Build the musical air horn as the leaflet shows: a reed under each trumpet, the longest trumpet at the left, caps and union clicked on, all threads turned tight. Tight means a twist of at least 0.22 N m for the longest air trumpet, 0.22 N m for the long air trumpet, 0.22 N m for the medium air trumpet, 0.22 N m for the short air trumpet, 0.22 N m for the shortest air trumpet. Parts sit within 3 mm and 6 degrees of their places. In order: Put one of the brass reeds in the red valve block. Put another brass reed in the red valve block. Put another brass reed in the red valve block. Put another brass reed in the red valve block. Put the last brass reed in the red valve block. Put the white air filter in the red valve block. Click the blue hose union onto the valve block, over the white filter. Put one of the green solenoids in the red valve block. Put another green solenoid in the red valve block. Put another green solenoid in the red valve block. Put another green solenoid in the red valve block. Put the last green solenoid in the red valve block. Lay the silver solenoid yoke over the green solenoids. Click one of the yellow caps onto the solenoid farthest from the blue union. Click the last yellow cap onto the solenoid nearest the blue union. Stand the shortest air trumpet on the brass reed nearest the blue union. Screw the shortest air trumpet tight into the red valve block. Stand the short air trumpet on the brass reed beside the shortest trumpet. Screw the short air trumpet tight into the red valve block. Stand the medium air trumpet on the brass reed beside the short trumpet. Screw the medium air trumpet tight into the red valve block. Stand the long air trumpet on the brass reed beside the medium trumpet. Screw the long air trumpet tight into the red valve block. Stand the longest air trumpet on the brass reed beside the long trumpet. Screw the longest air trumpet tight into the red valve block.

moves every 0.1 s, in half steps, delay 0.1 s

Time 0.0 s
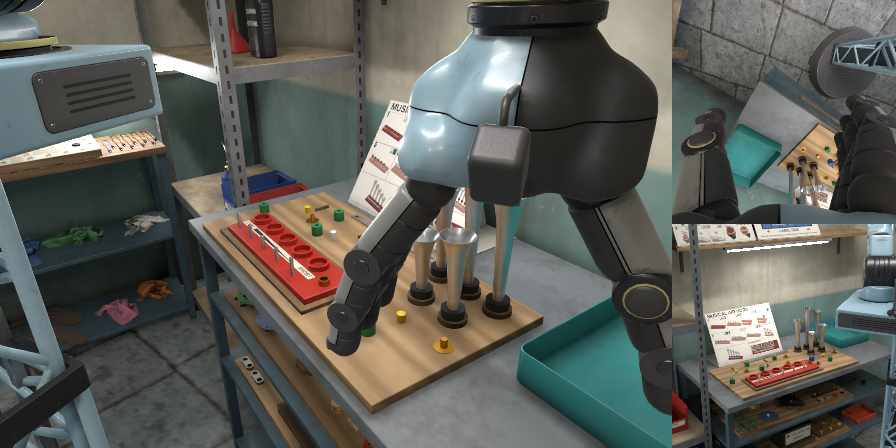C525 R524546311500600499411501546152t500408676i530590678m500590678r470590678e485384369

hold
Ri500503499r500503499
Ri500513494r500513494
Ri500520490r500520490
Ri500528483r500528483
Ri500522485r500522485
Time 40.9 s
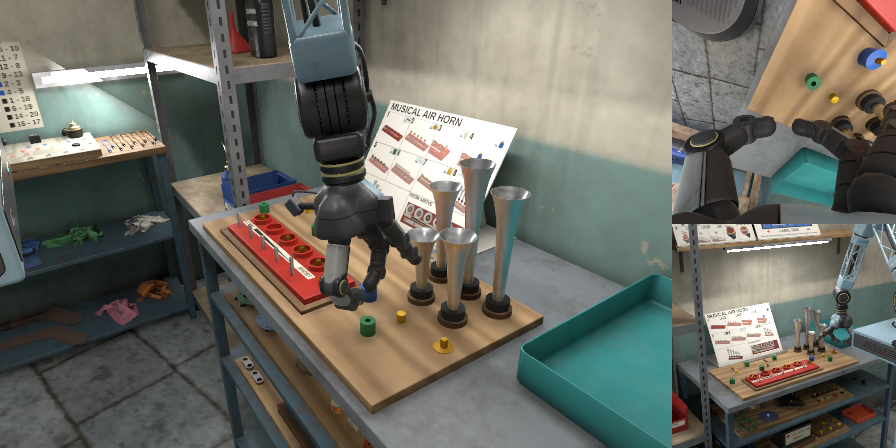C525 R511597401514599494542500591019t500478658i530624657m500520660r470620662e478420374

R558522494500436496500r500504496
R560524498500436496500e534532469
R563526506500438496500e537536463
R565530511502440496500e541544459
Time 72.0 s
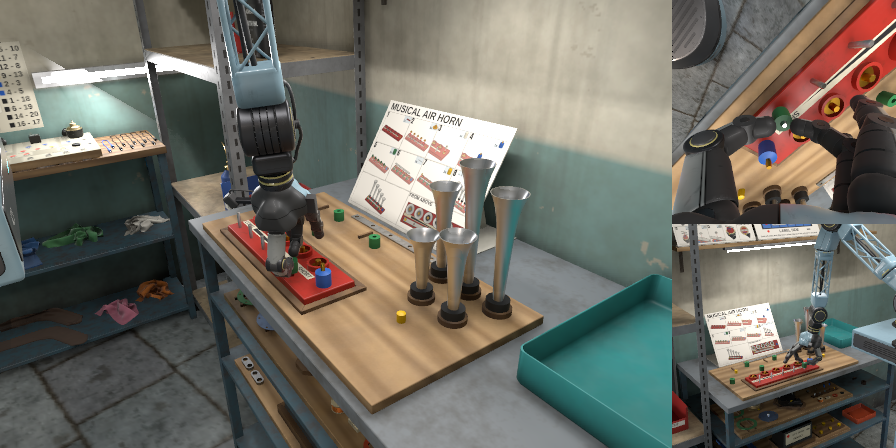C525 R477612456505597522523478595016t500478658i530595677m500518661r470595676e458430428

R500512500
R500504500
hold
hold
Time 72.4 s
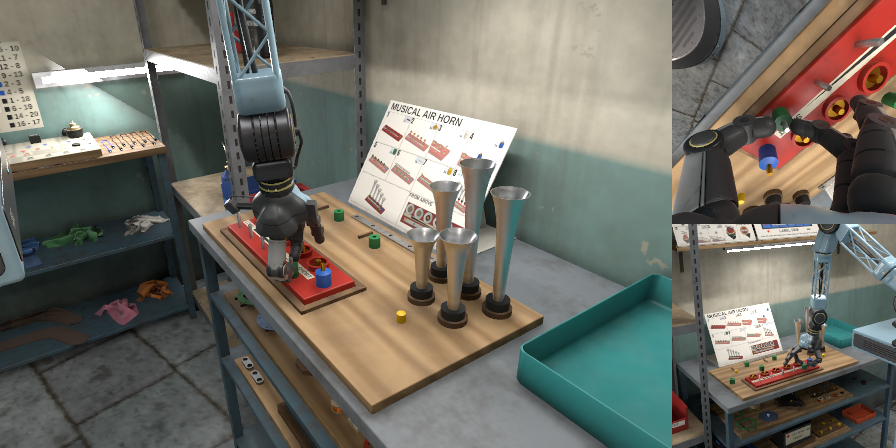C525 R477613456505597522523478595017t500478658i530595677m500518661r470595676e458432429

Rt500503499m500492496
R500498500t500501500m500497499
Rt500499500m500501500
R500496500
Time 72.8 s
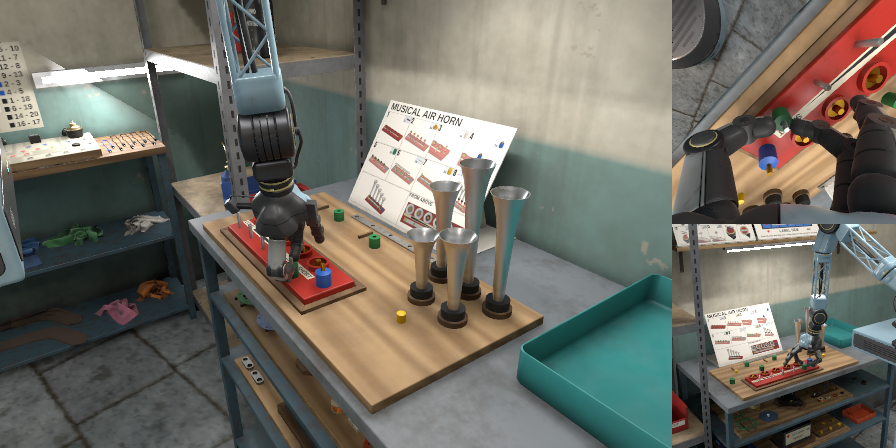C525 R477613456505597522523478595017t500478658i530595677m500518661r470595676e458432429

R502486500t500499500m500502500
R504476504t500498500m500502500
R515472513t500495500i500515492m500506500r500514493
R526474522498498500500t500492500i500520488m500508499r500520489
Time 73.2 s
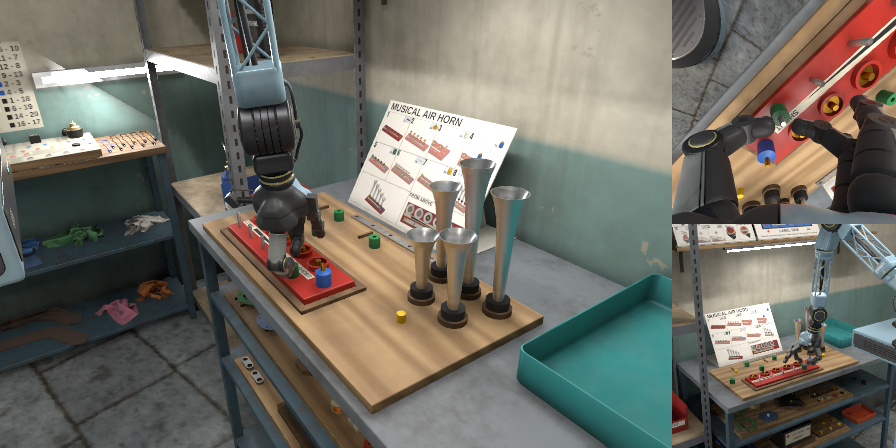C525 R477610457505597522523478595020t500476658i530595676m500520661r470595676e458429427

R534478530496496500500t500495500i500521487r500522486
R536482529496494502500i500516489r500515489
R536486531496494502500i500511492r500511491
R538488531496494502500i500506494e556522446
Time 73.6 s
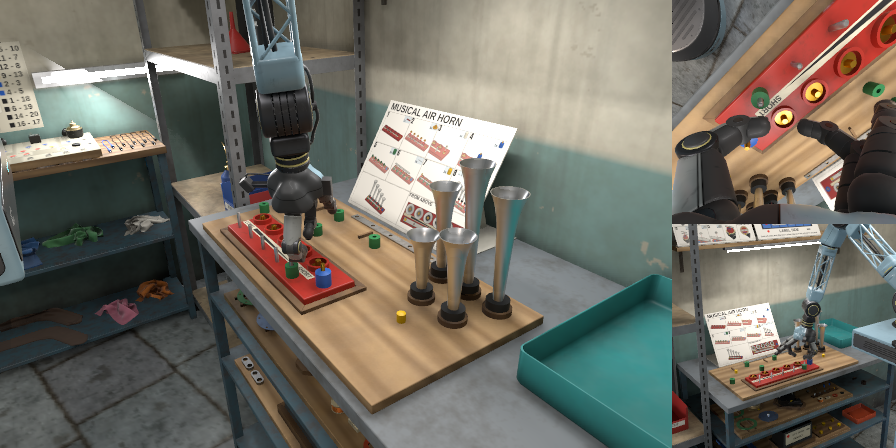C525 R486605464504598519520481596033t500471658i530621660m500527660r470620661e472429410

R541490537494492502500i500503497r500504497e545526463
R556492552490488503500i500503497r500502498
R571494563488486503500i500503497
R577500567488486503500
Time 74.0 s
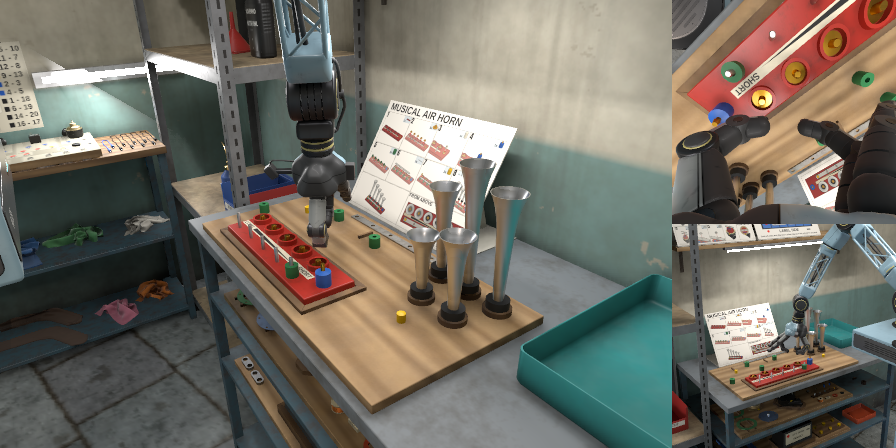C525 R497603474501599512512488599034t500471658i530621660m500527660r470624657e483438403

R575506569488486501500i500503497
R575514569488486499500i500503497r500501500
R569524563490486499500i500503497
R558534550492488499500
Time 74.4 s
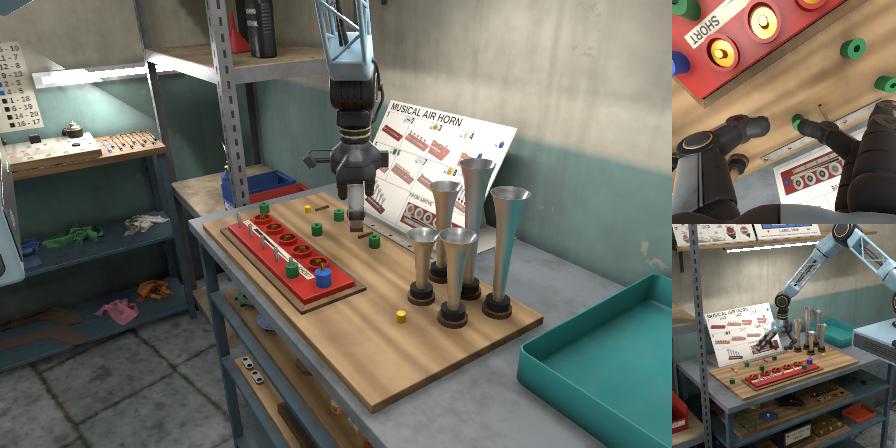C525 R511605486499600504503496600033t500471658i530619662m500527660r470625656e489450406

R543538537496492498500i500503497
R524540522i500503497e512550521
R511534509500500498500i500503497e509534511
R504520502i500504496
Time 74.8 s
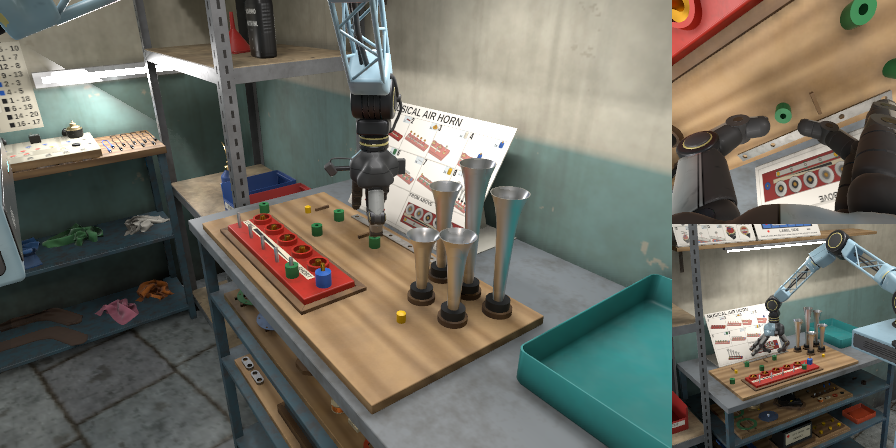C525 R519614493499600500498500600033t500471658i530616664m500527660r470625657e493466413

hold
Ri500506495
hold
R500504500t500503500i500509492m500497500
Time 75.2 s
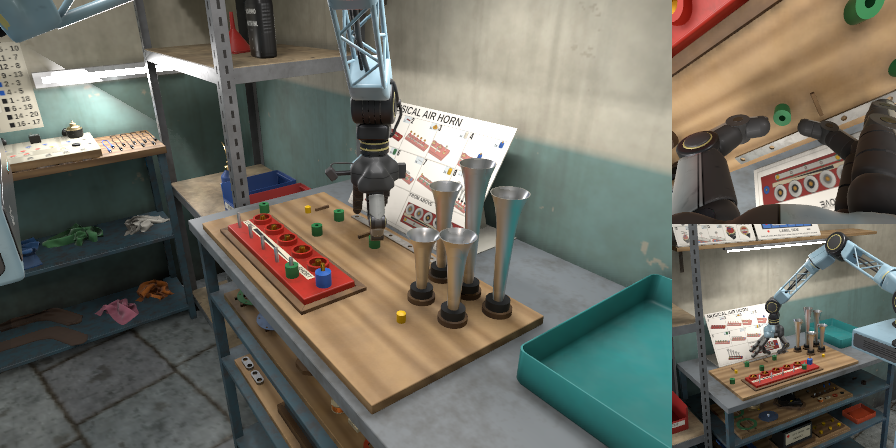C525 R519614493500600500498500600033t500471658i530617664m500527660r470625657e493466413

R500514500t500505500m500495500
R500522498
R500520498t500504500m500495500
R500512500m500495500
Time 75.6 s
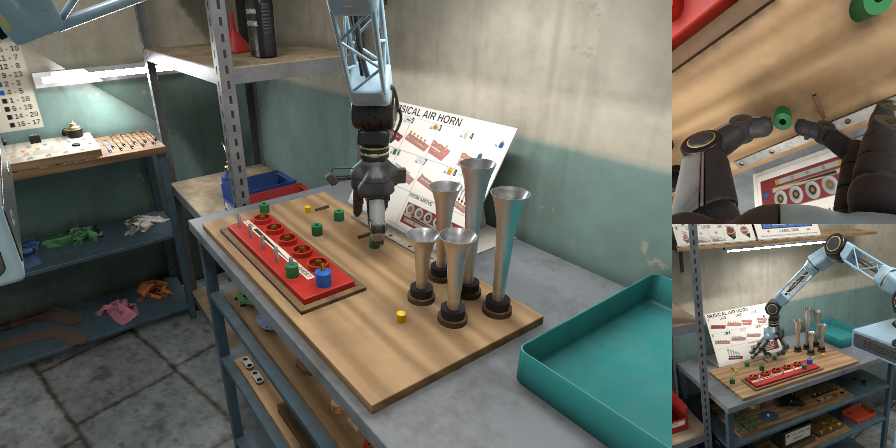C525 R520618493500600500498500600024t500475658i530620661m500522660r470625657e493468414

Rt500503500m500495500
Rt500503500m500495500
Rt500499500m500499500
Rt500501499i500503497m500497498r500499501
Rt500501498i500500499m500496497r500496504
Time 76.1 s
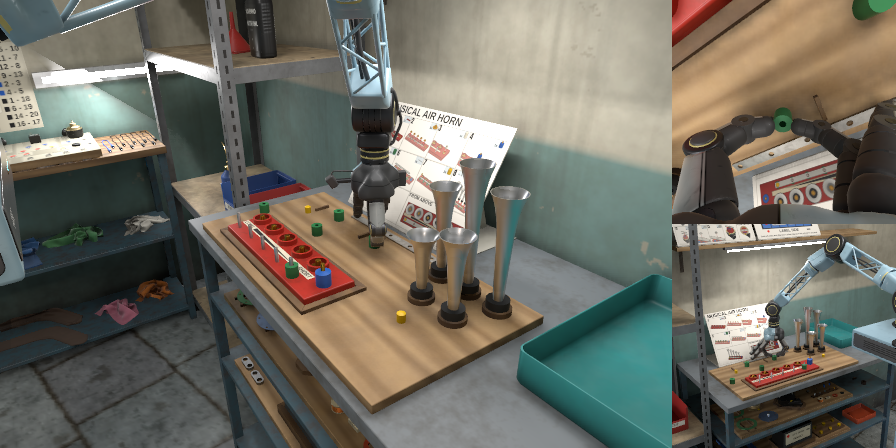C525 R520619493500600500498500600020t500476658i530620661m500519660r470625657e493469414

Rt500504498i500498501m500494497r500494506
Ri500499501m500495498r500493506
R500494500t500503499i500501500m500496499
R498480500r500497503
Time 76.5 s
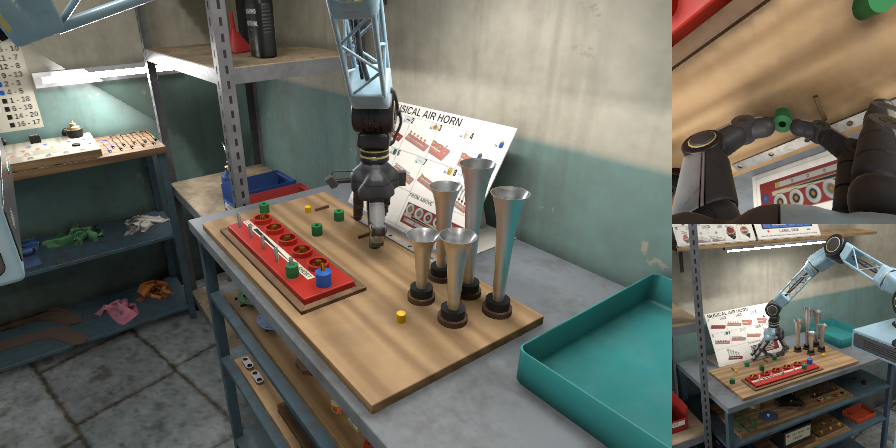C525 R520618493500600500498500600017t500477657i530615665m500517659r470617664e493469414

R492464497t500503499m500496499
R481452491500502498500t500504499i500496502m500495498r500498501
R465448482500508500500i500493505m500494497r500496503
R442450474500520500500t500505498i500492505m500493497r500493505
